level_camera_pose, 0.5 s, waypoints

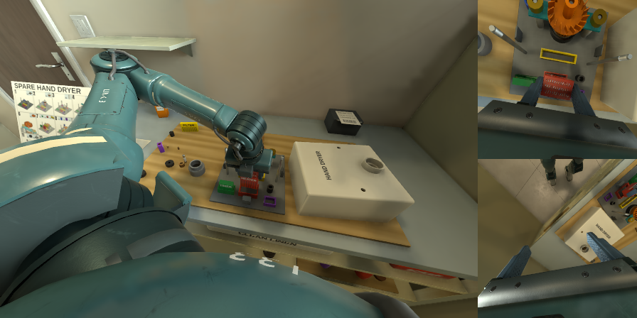R 347 50 92, 0 100 0, -74 0 67, 110. L 34 364 327, 9 94 33, 97 -1 -25, 53. Base. Head 42 43. Camera 484, 0 68 73, 100 0 0
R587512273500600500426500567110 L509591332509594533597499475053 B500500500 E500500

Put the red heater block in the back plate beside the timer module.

L509595332508594533598499479045
